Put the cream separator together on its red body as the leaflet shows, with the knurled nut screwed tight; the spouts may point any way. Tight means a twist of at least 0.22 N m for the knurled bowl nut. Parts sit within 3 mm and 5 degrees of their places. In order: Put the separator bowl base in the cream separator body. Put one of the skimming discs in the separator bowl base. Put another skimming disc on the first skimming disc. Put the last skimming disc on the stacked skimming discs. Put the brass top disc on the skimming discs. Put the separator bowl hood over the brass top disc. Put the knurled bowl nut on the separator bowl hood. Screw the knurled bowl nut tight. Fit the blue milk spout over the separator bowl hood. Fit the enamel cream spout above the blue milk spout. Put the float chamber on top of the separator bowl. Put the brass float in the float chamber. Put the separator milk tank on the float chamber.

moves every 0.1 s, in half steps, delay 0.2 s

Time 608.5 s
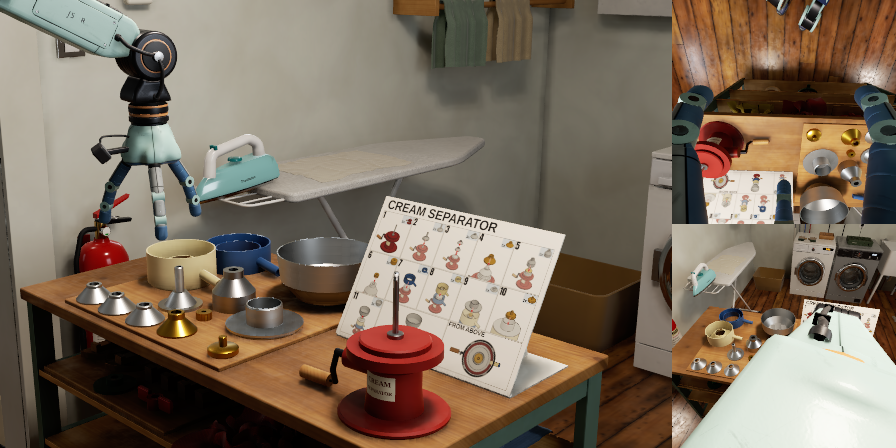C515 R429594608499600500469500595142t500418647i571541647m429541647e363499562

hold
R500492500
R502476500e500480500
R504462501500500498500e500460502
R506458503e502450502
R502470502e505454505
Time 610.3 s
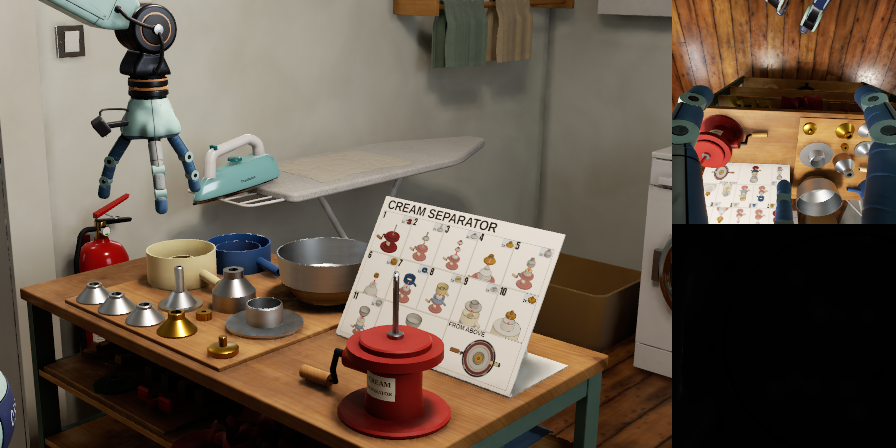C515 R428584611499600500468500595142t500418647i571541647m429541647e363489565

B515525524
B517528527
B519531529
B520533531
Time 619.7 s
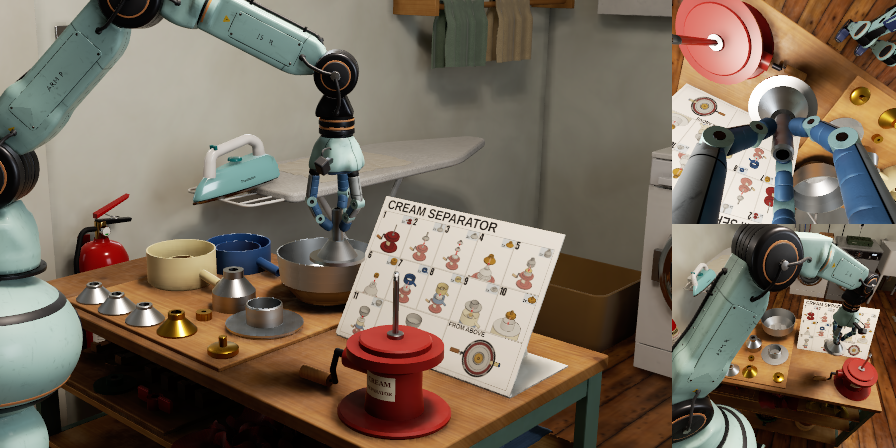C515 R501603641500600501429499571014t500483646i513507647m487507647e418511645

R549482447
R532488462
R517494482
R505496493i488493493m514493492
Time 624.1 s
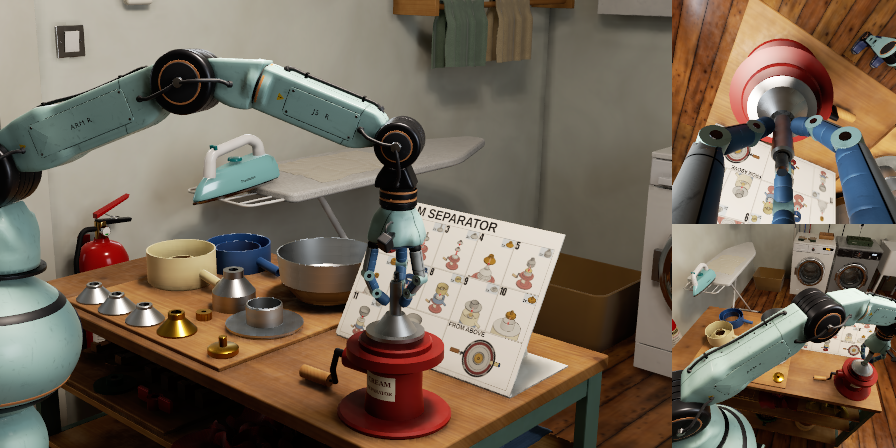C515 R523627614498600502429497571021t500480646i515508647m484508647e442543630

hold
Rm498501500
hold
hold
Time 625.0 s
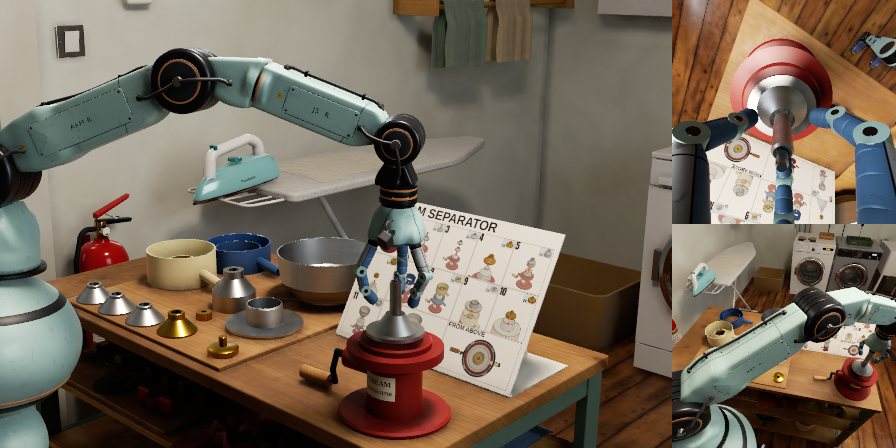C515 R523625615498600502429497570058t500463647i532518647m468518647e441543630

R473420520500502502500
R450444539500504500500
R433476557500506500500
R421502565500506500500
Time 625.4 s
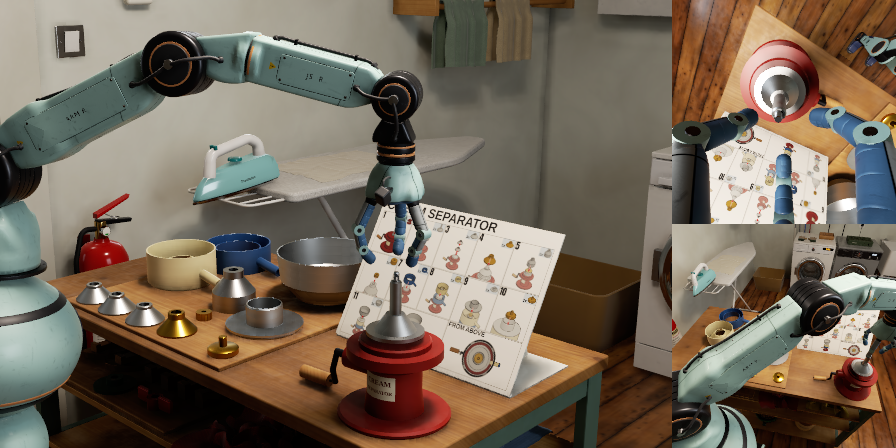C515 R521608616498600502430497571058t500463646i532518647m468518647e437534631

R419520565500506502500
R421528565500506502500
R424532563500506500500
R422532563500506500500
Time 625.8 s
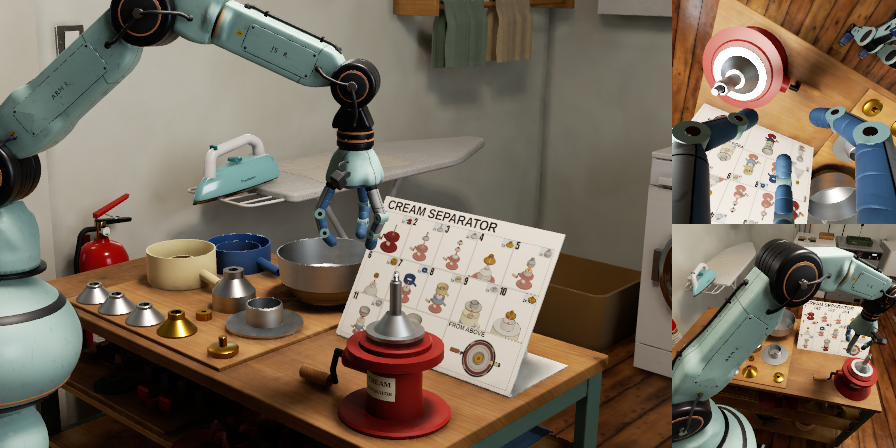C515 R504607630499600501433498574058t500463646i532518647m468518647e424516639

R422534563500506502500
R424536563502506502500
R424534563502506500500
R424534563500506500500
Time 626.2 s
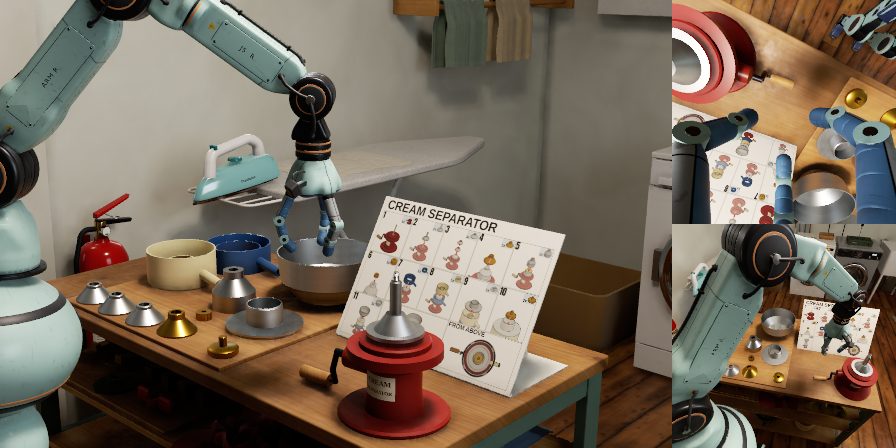C515 R487615644499600501437499577058t500463646i532518647m468518647e414507646

R422534561500506500500
R424536561500506500500
R424536563502506502500
R424534563502506502500
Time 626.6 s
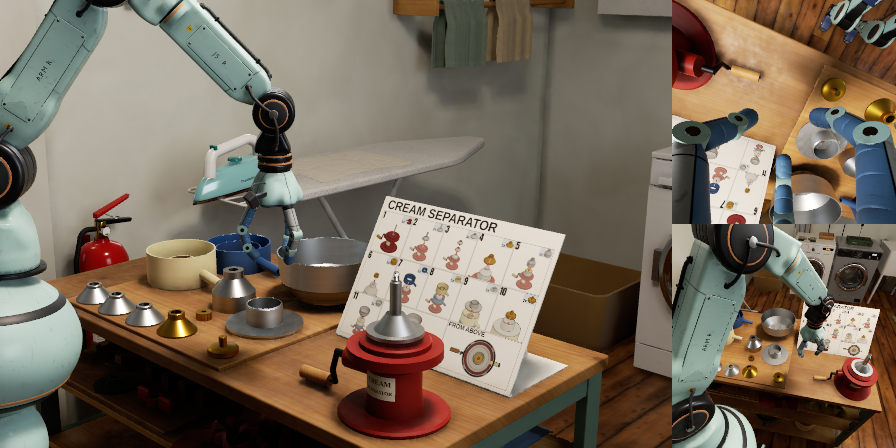C515 R470623658500600501440499580058t500463646i532518647m468518647e406503652

R422536563500508500500
R422536563500506500500
R422534563502506500500
R424534561502506500500
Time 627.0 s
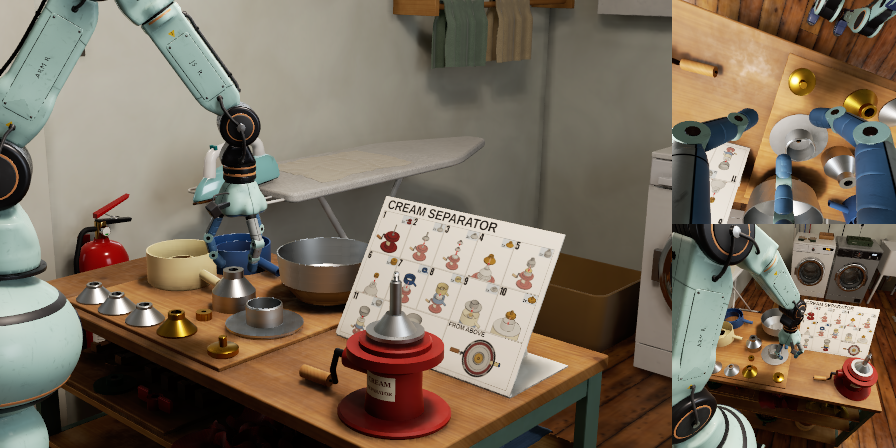C515 R453631672499600500445500583058t500463646i532518647m468518647e401501658

R424536561502506502500
R421536565502506502500
R421536565502506500500
R421536565500506500500
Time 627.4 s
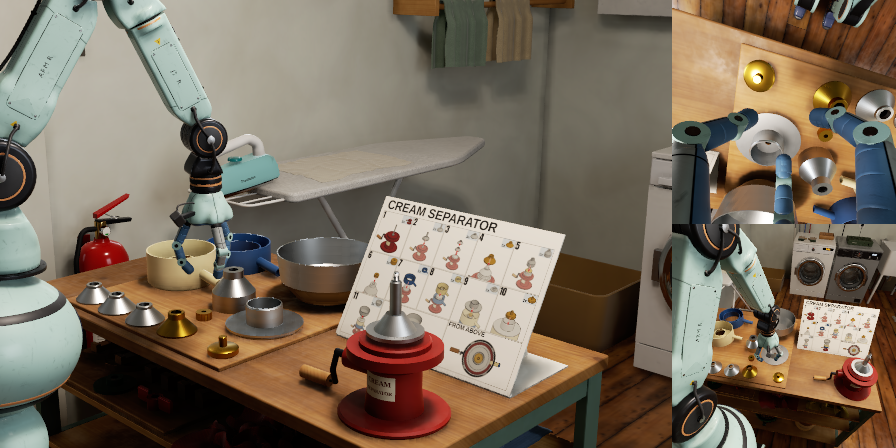C515 R436639685500600500449500586058t500463646i532518647m468518647e397501666

R422536563500506500500
R424534563502506500500
R424536563502506502500
R426538562502506502500
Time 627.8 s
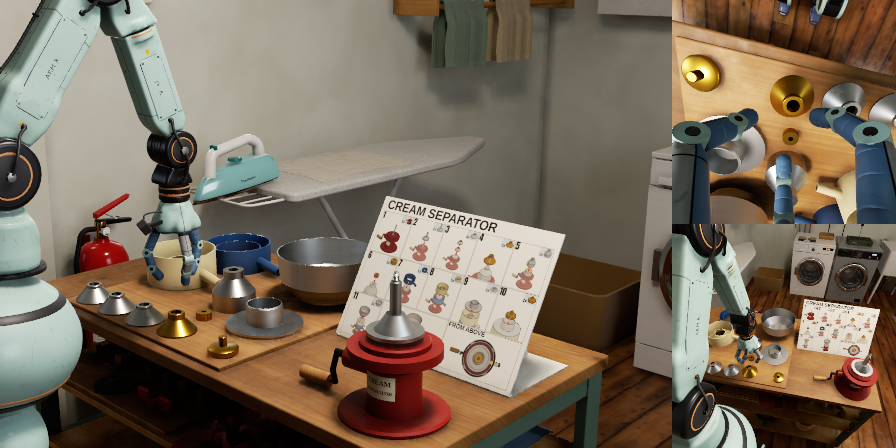C515 R419646699500600499453501588058t500463646i532518647m468518647e394504677

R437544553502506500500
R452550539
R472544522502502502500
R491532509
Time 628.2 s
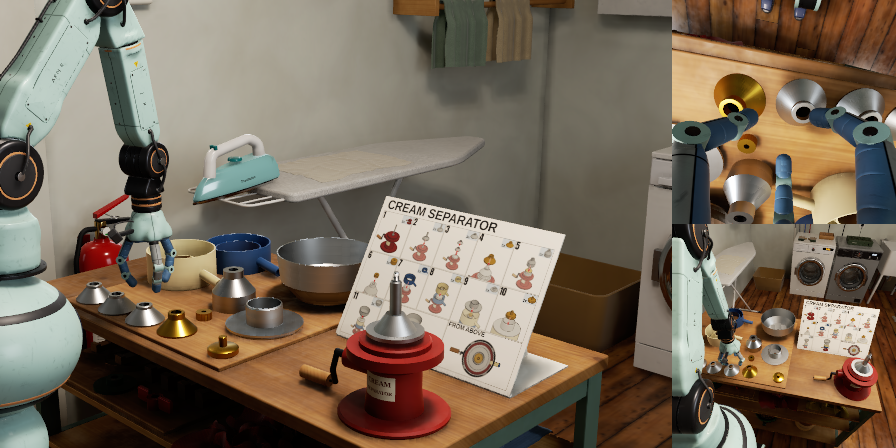C515 R404655712501600499457501590058t500463646i532518647m468518647e390509691

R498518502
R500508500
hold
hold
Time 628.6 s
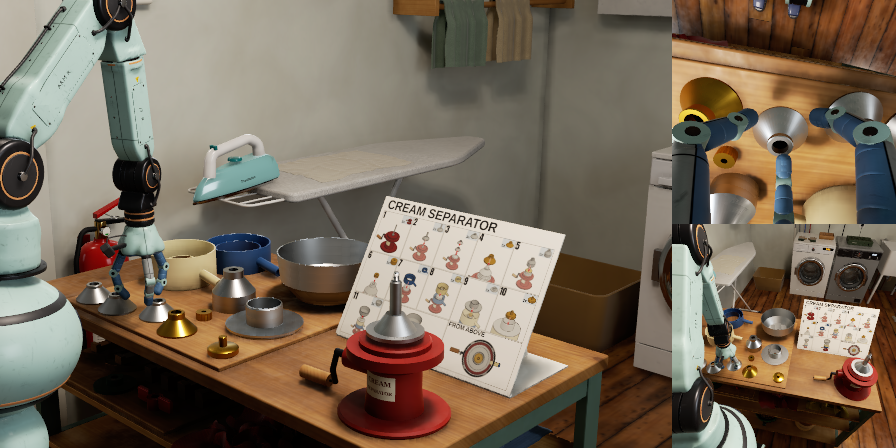C515 R400662715500600500458500591058t500463646i532518647m468518647e391515698

R514494514
R528490529
R538494540
R542500545
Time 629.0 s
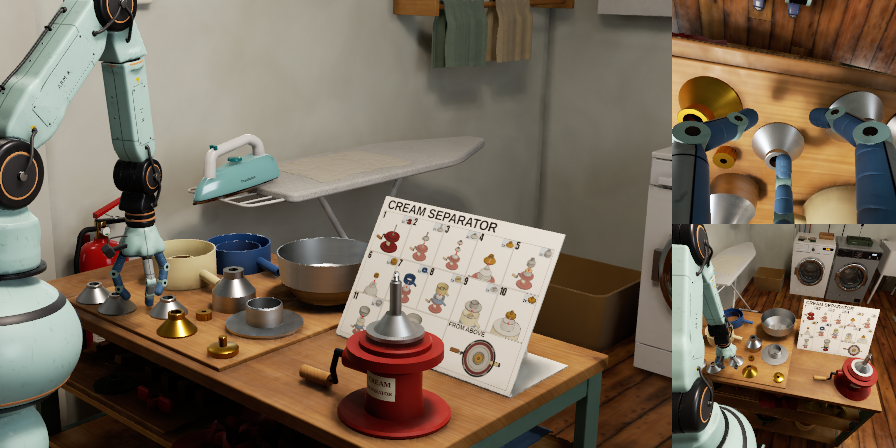C515 R401662716500600500458500591058t500463646i532518647m468518647e392515697

R535506538
R521508521
R509504509
hold
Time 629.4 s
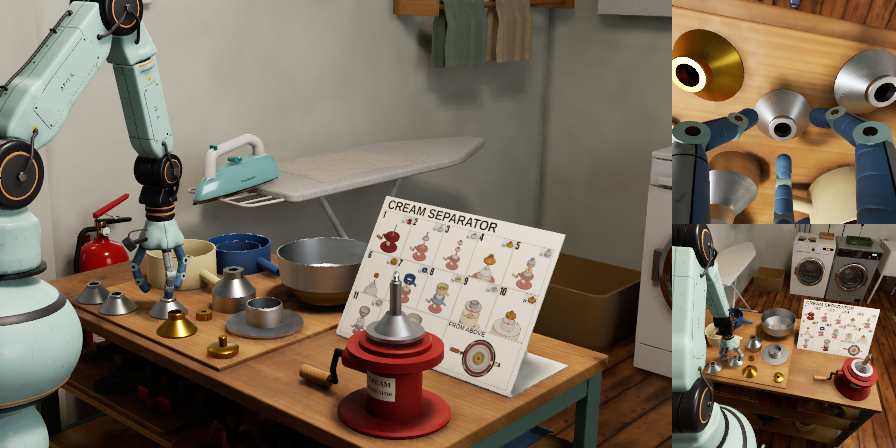C515 R409662725499600500458500591058t500463646i532518647m468518647e395518699

hold
R498512500t500505500i495498500m505497500
R498524498
R500524500t500505500i495498500m505497500
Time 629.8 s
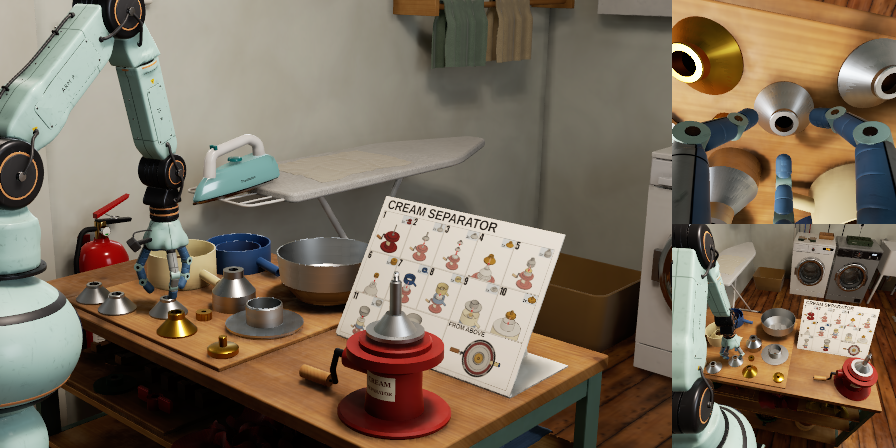C515 R410662726499600500458500591058t500463646i532518647m468518647e395519699

R500516500t500505500i495497500m505497500
Rt500505500i495497500m505497500
Rt500505500i495497500m505497500
R500500500t500505500i495497500m505497500
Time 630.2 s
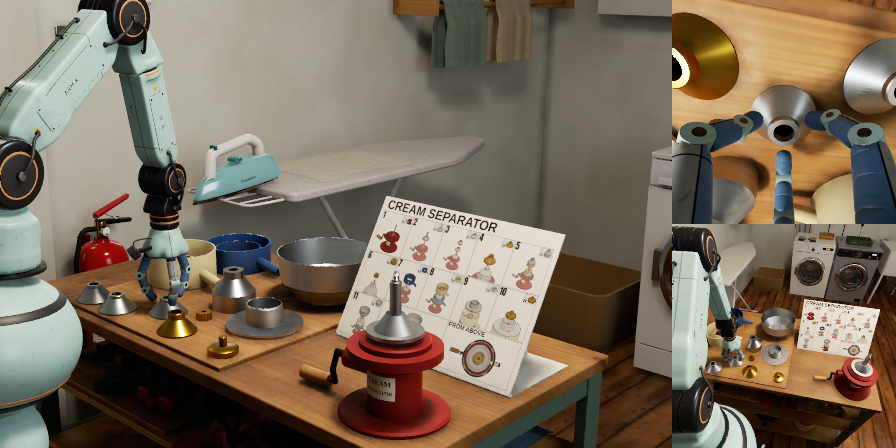C515 R410667726499600500458500591046t500469646i527516647m473515647e397522702

Rt500505500i495497500m505497500
Rt500505500i495497500m505497500
Rt500505500i495497499m506497499
Rt500502499i496498498m504498498
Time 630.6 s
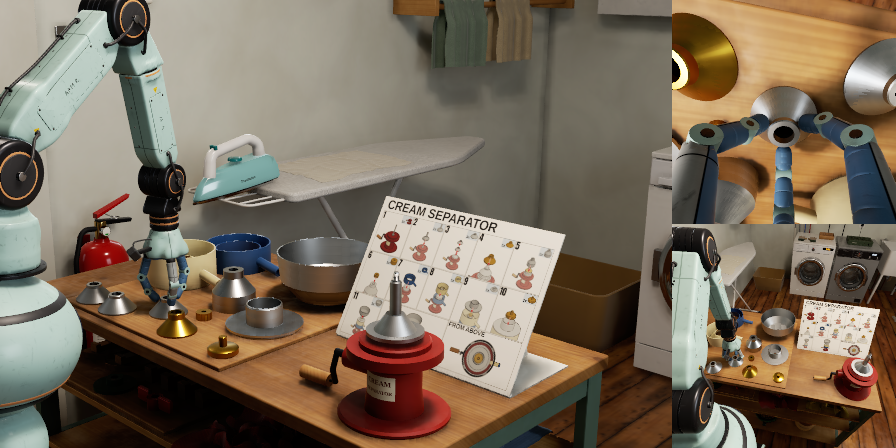C515 R410667726500600500458500591033t500475646i521512647m479512647e397522702

Rt500505498i492496496m508496496
Rt500508496i488493494m512493494
hold
R500496500
R503476496
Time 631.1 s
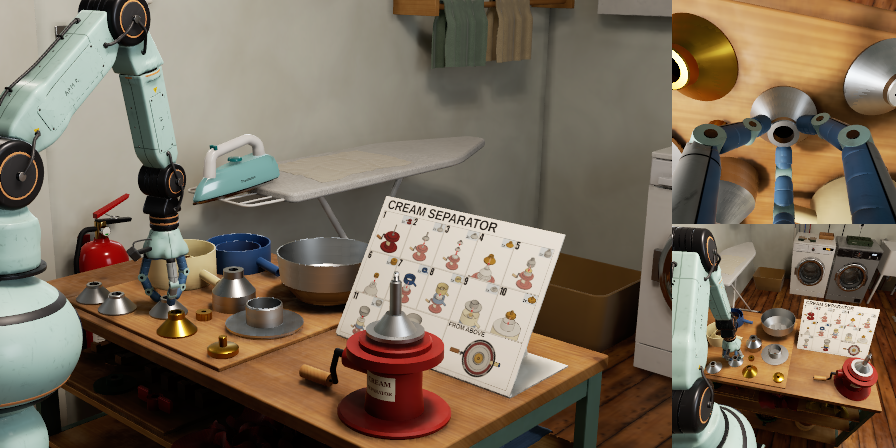C515 R410667726500600500458500591029t500477647i519511646m481511647e397522702

R510454489
R531442470
R552440449
R566450435
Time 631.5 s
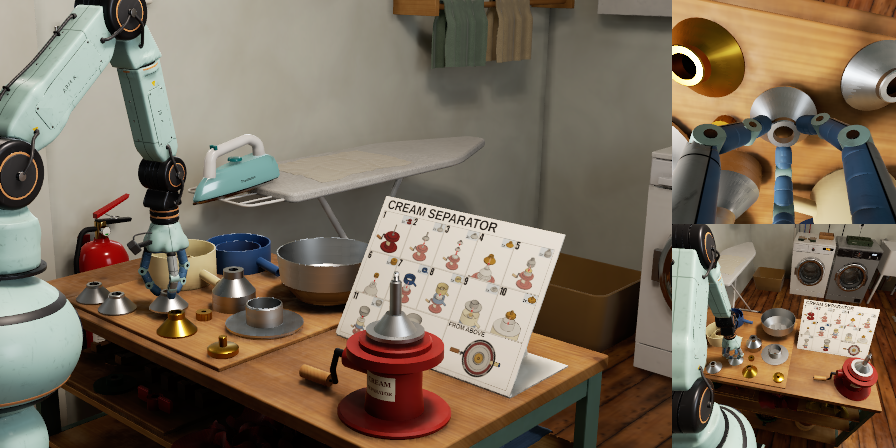C515 R411662725500600500458499591029t500477646i519511646m481511647e395518698

R573458430
R576462428
R574464428
R574464428498500498500
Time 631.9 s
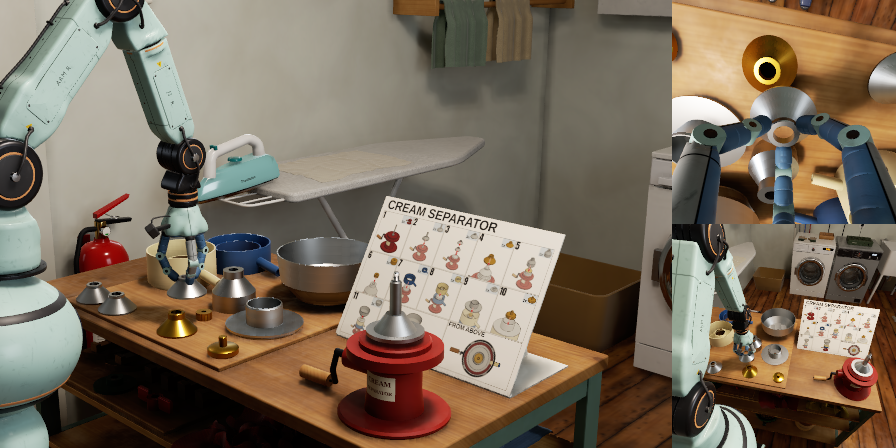C515 R424651712499600501458499591029t500477646i519511646m481511647e399510685

R574462428
R574462428
R576462426
R576464426
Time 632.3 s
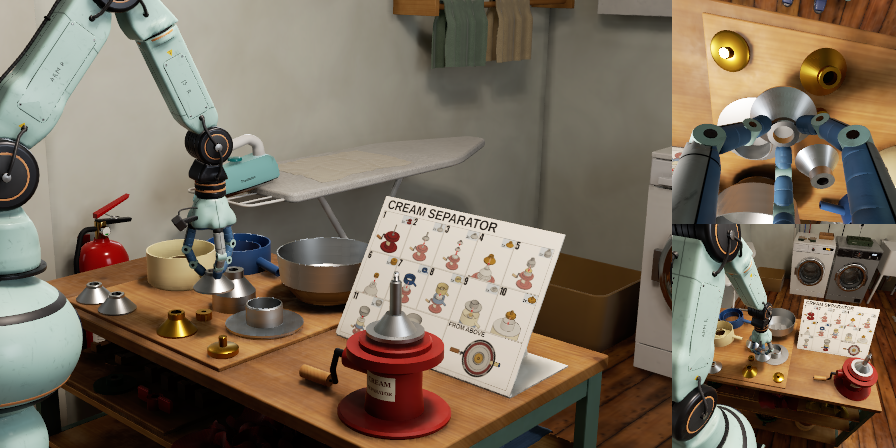C515 R440642696499600501458499591029t500477646i519511646m481511647e402506672

R576464426
R576462428
R573462430
R574464428496500499500
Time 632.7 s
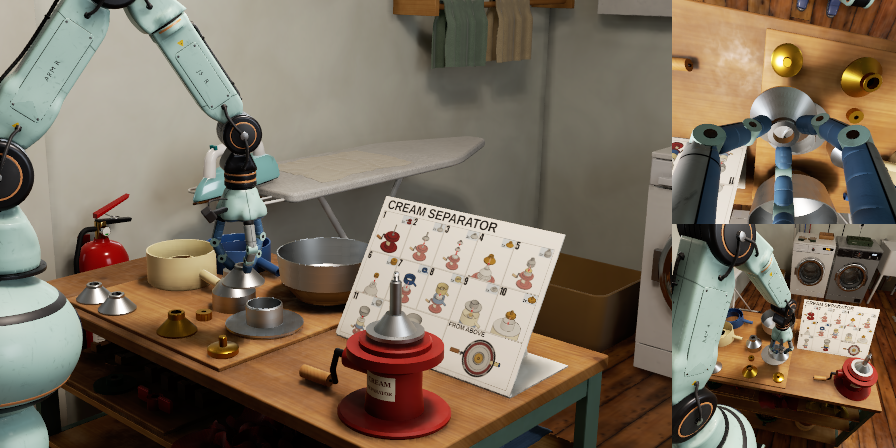C515 R457634680499600501458498591029t500477646i519511646m481511647e405504662

R574464428
R574464428
R574462428
R572464428
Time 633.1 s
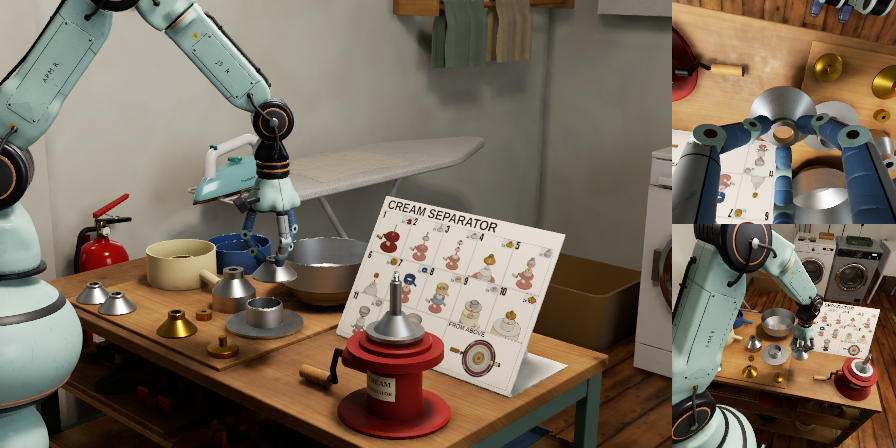C515 R473626664499600500458499591029t500477646i519511646m481511647e409505655

R572464428
R574464428
R573464430
R574464428
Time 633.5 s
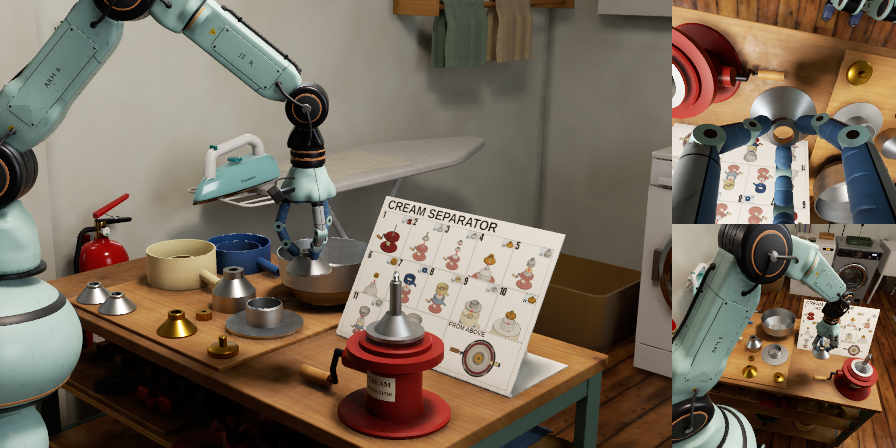C515 R489617648499600500458499591029t500477646i519511646m481511647e416509648

R572464428
R574466426
R573470430
R569478434
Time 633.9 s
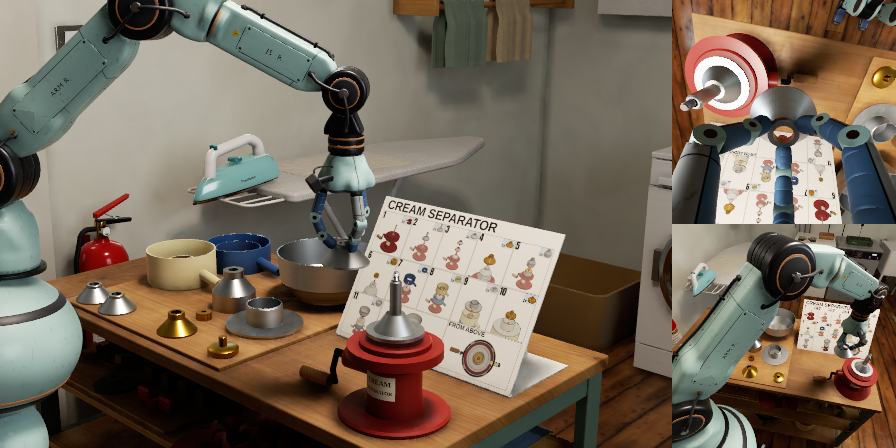C515 R505609632499600500458499591029t500477646i519511646m481511647e425517641

R560488440
R543500458
R524510477
R509510491
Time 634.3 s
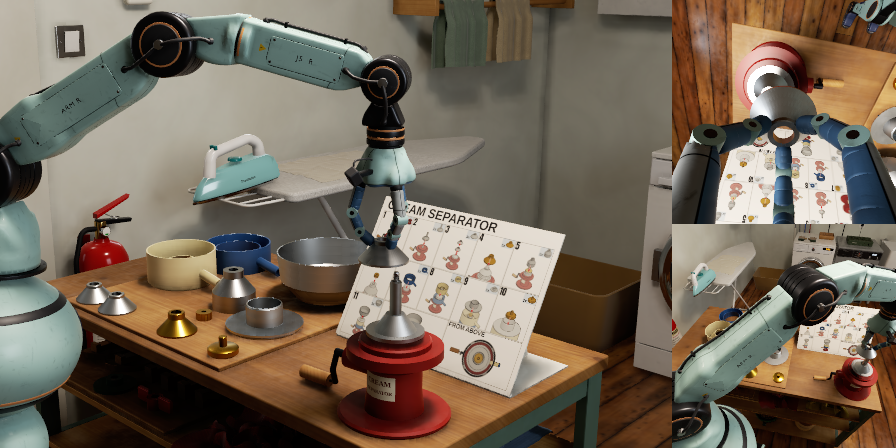C515 R520604617499600500458499591029t500477646i519511646m481511647e435531632

hold
hold
hold
R501520504500500502500
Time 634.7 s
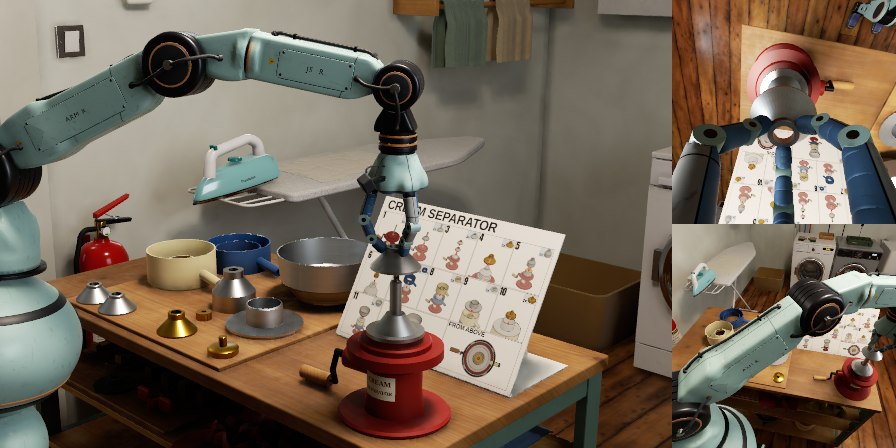C515 R523606614499600500458500591029t500477646i519511646m481511647e438537630

R503542505497500504500t500508497i490493496
R504552503
R502552502
R500544502
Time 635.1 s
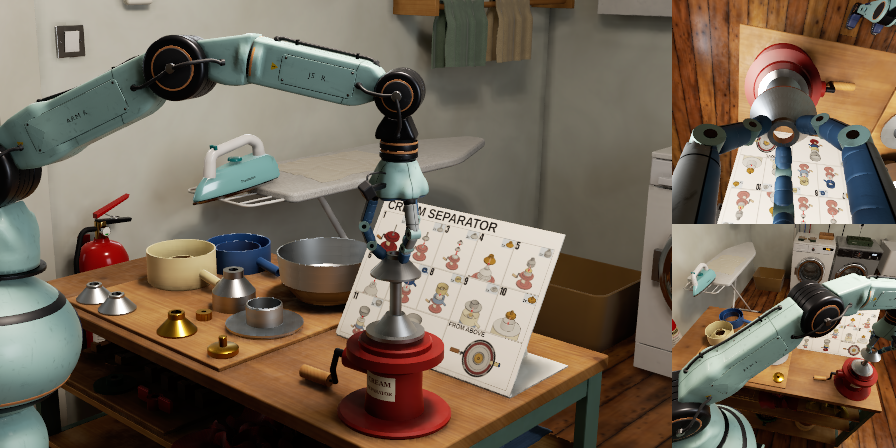C515 R523610614498600499458500591029t500477646i519511646m481511647e440539631

R498540500
R500550500
R500560500
R500552500
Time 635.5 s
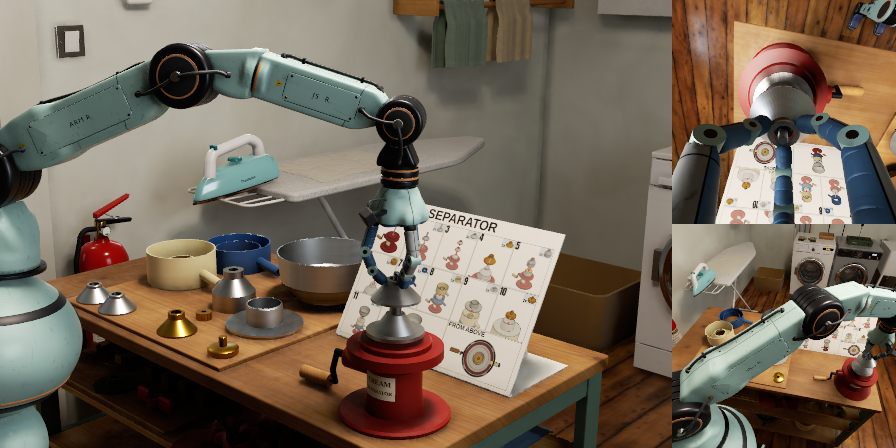C515 R523620615498600499458500591029t500477646i520511647m481511647e441541631

R500536502
R500516502
R500504500
hold
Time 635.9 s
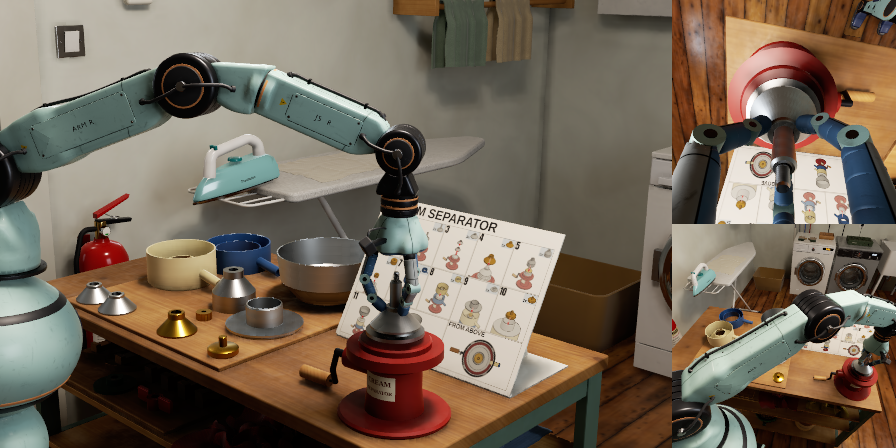C515 R523631615498600499458500591029t500477646i520511647m481511647e443545631

hold
Rt500504499i494497498m506497498
Rt500499500i499500500m500499500
Rt500498500i502501500m498501500
Rt500496500i504502500m496502500
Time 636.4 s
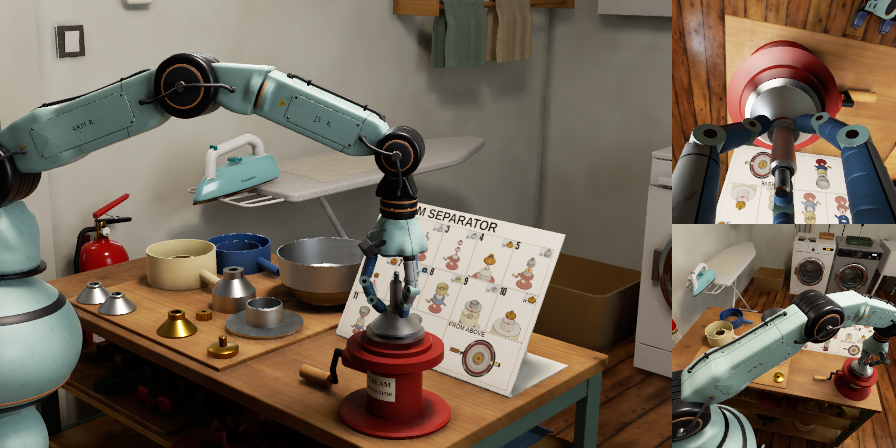C515 R523631615498600499458500591029t500476647i520511647m481511647e443545631

Rt500490500i510506500m490506500
Rt500487500i513508500m486509500
Rt500491500i509506500m490506500
Rm496503500
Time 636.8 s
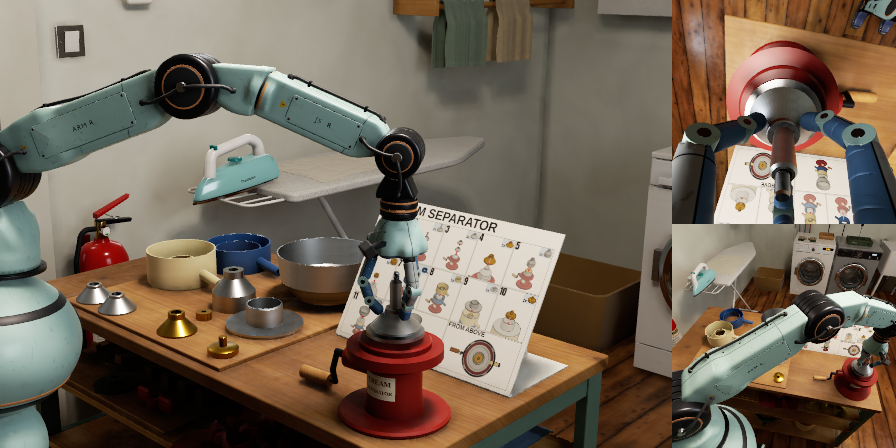C515 R523632615498600499458500591044t500469647i526514647m475514647e443545631

Ri500501500
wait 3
R500486500
R500464500
R500436500
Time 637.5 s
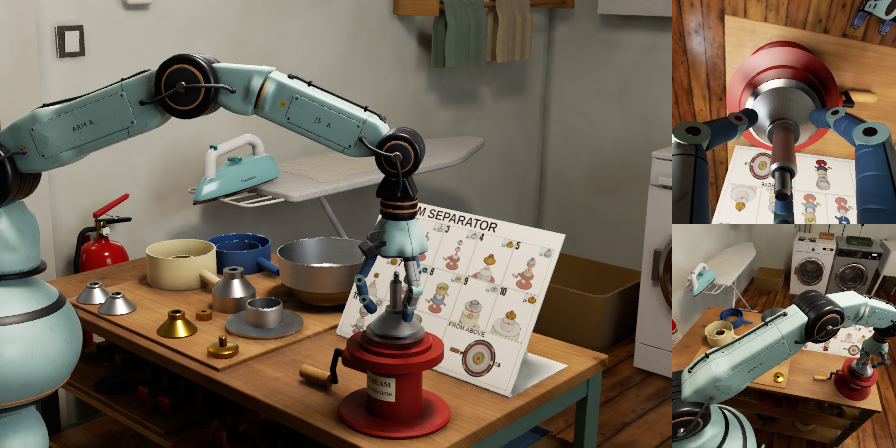C515 R523632615498600499458500591058t500463647i532519647m468519647e443545631

R498412502
R480414515
R452440537
R433472557
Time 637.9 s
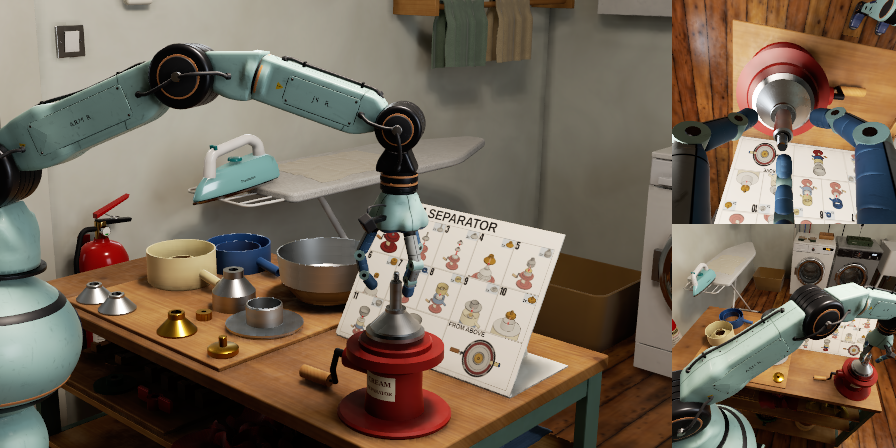C515 R523619615498600499458500591058t500463647i532519647m468519647e440540631

R423502565
R419520567
R419526565
R419528567502500500500
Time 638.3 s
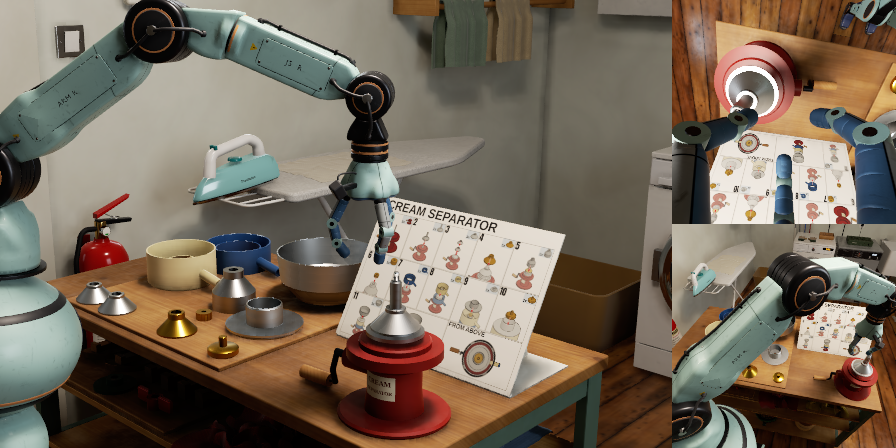C515 R510612626499600499458500591058t500463647i532519647m468519647e429522638

R419528565
R419528565
R419530567
R419530567
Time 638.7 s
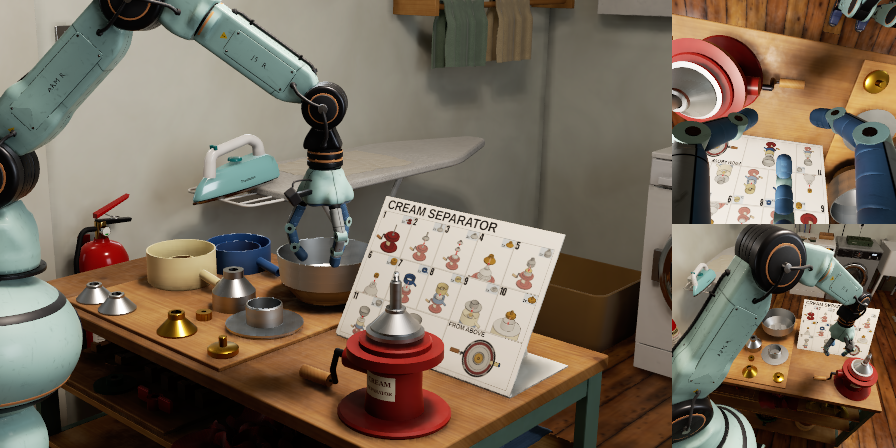C515 R492618641499600499458500591058t500463647i532519647m468519647e418511645

R419530565
R419530565
R419530567
R419530567502500500500
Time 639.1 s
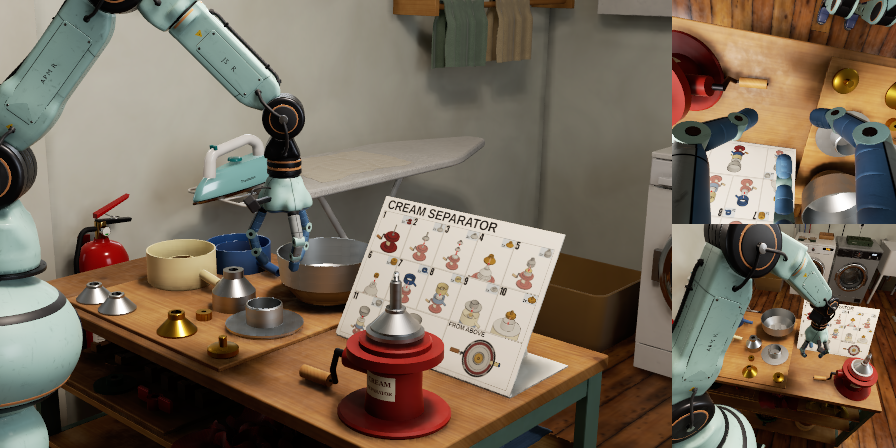C515 R474625655499600499458500591058t500463647i532519647m468519647e410505652

R419530567
R419530567
R419530565
R419530565
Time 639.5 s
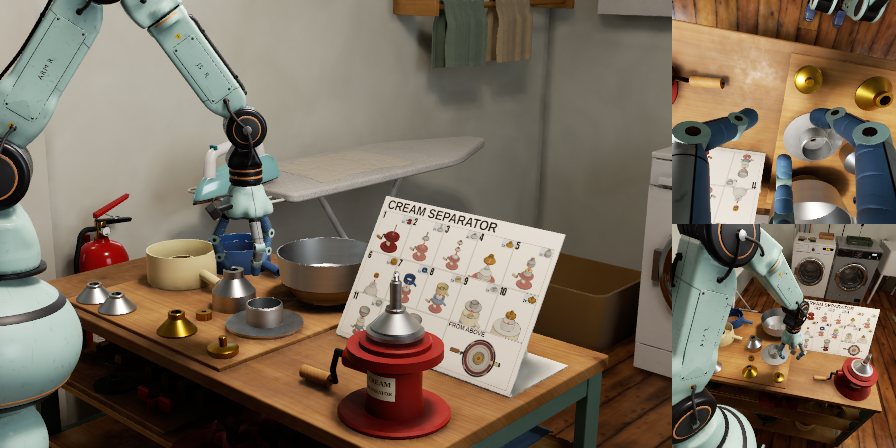C515 R456631670499600499458500591058t500463647i532519647m468519647e403502658

R419530567
R419530567
R419530567
R419530567
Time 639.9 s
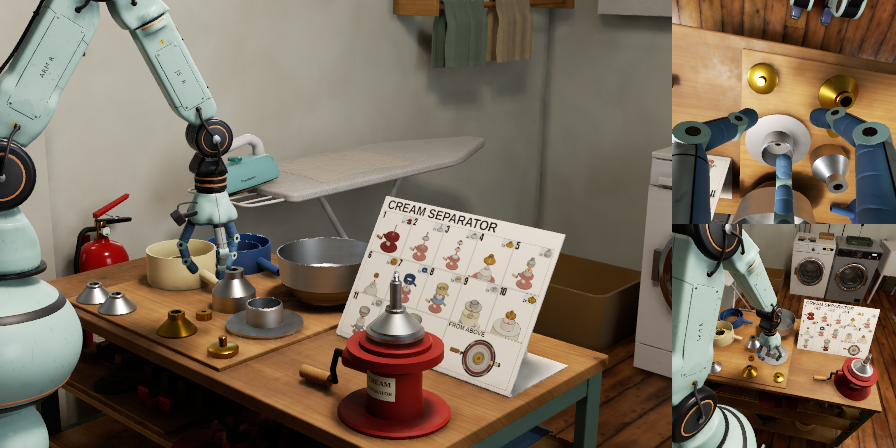C515 R438638685499600499458501591058t500463647i532519647m468519647e398501666

R419530567
R419530567504500501500
R421530567
R419532567
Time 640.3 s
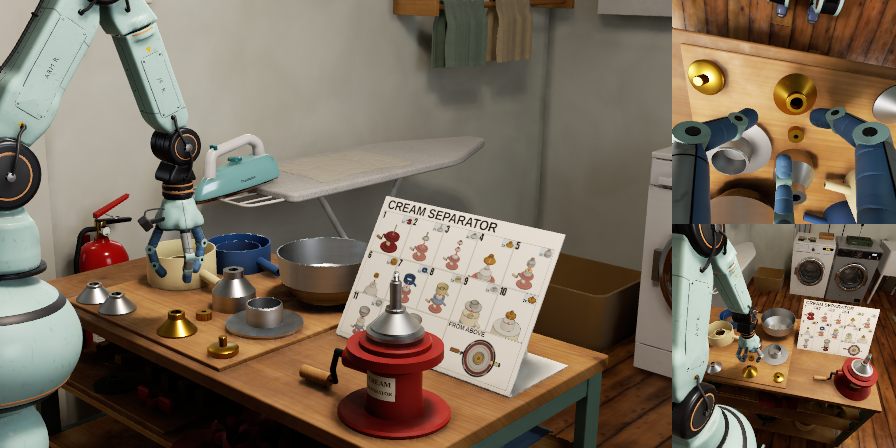C515 R420645699500600499458501591058t500463647i532519647m468519647e394503676

R417532566
R417530566
R419530569
R423530565
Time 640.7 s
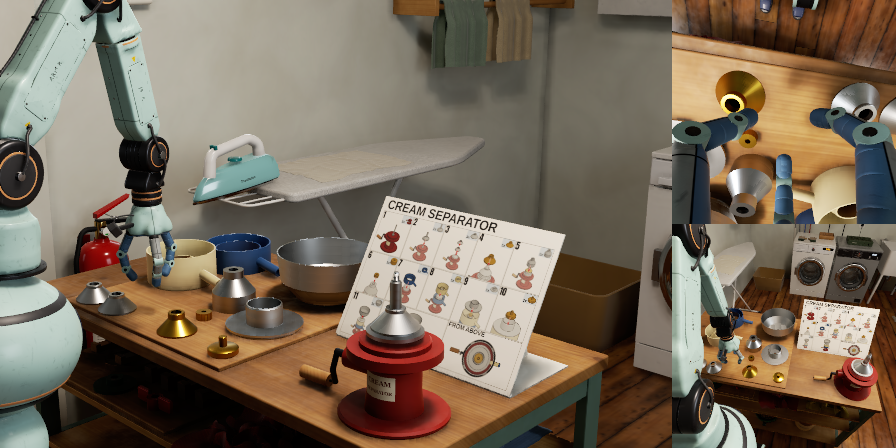C515 R403652714500600499458501591058t500463647i532519647m468519647e388507689

R429530558
R445528544
R468526527
R486520512
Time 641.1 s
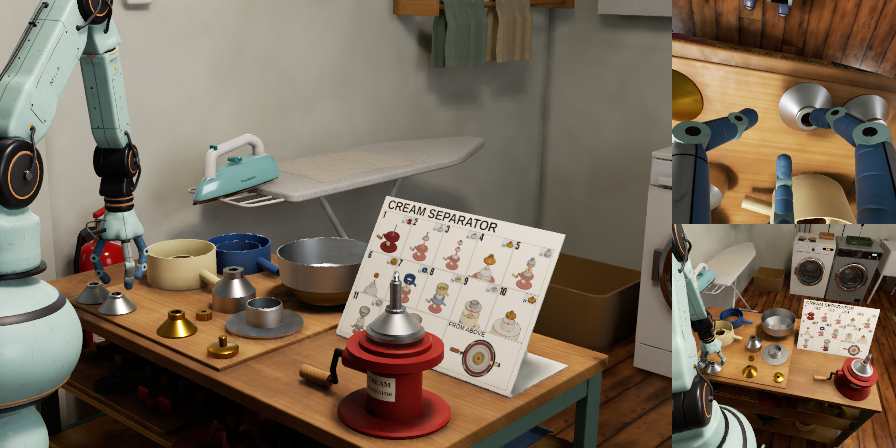C515 R386658728500600499458501591058t500463647i532519647m468519647e380513701

hold
R500502502
hold
hold
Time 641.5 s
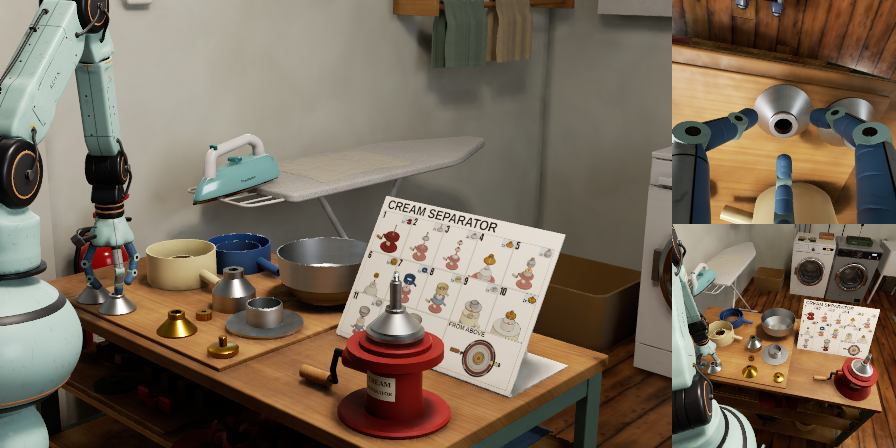C515 R382662731500600500458500591058t500463647i532519647m468519647e378517706

R504512501t500505500i495497500m505497500
R504524503
R502526502t500505500i495497500
R502520500t500505500i495497500m505497500
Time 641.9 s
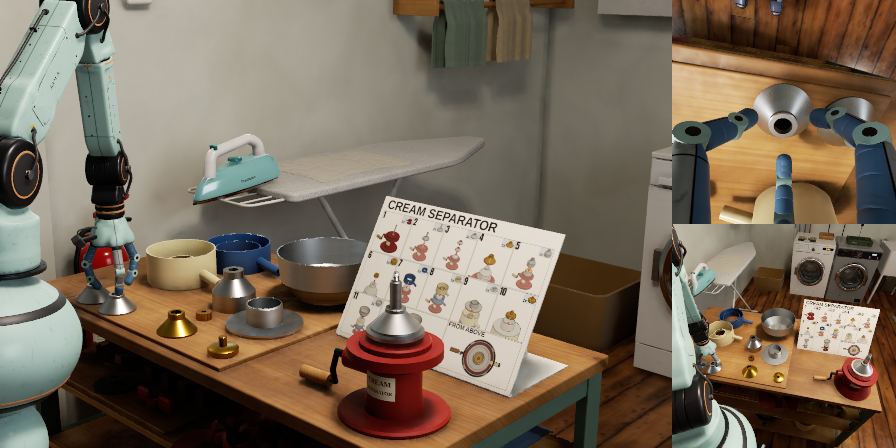C515 R382663732500600500458500591057t500463647i531518647m469518647e378518706

Rt500505500i495497500m505497500
R500502500t500505500i495497500m505497500
Rt500505500i495497500m505497500
Rt500505500i495497500m505497500
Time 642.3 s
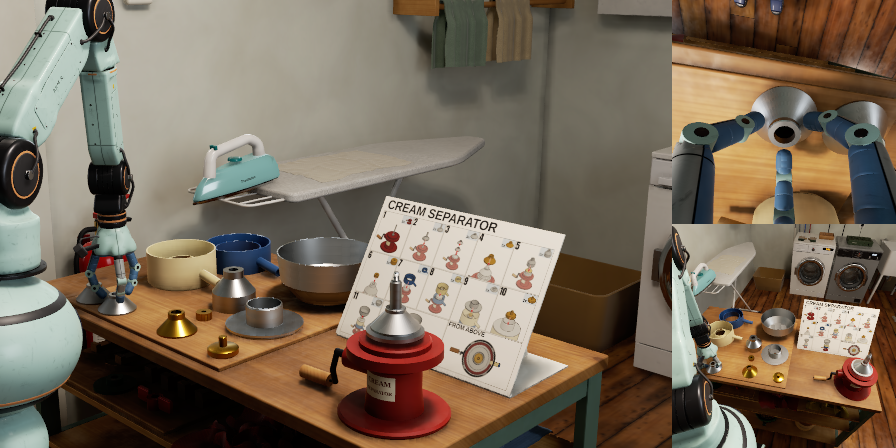C515 R382667732500600500458500591042t500470647i525515647m475515647e379521709

Rt500505500i495497500m505497500
Rt500505500i494496499m505497500
Rt500502499i496497498m503498498
Rt500505497i492495495m508496496
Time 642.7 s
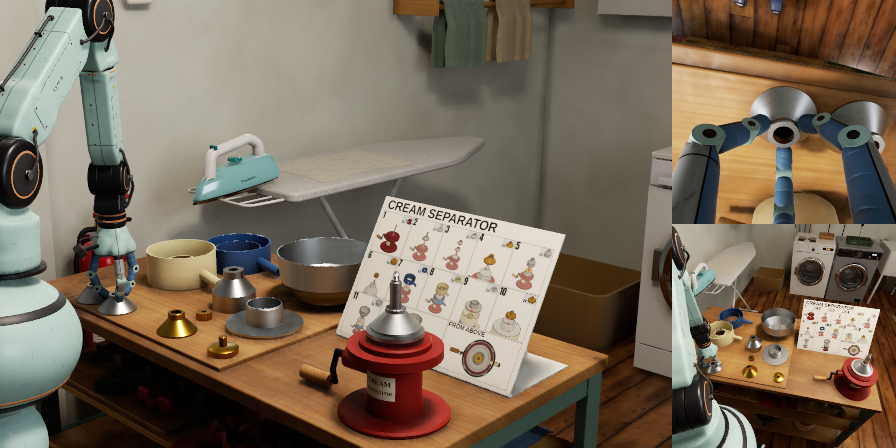C515 R382667732500600500458500591031t500476647i520512648m480512647e379521709

Rt500509496i488493494m512493494
Ri488493494
R500496500
R502476498
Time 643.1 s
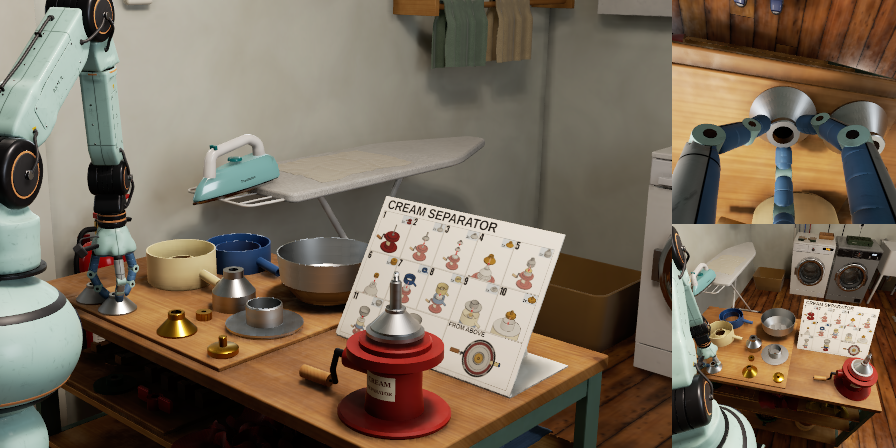C515 R382667732500600500458500591029t500477646i519511647m481511647e379521709

R509452493
R530440474
R553438455
R571448442
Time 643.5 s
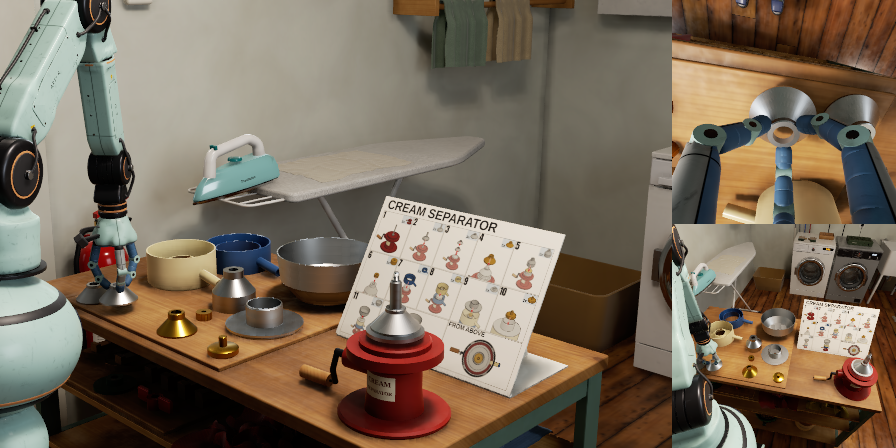C515 R384660731500600500458500591029t500477646i519511647m481511647e379517705

R581462435
R583468434
R583468434
R583468434498500498500
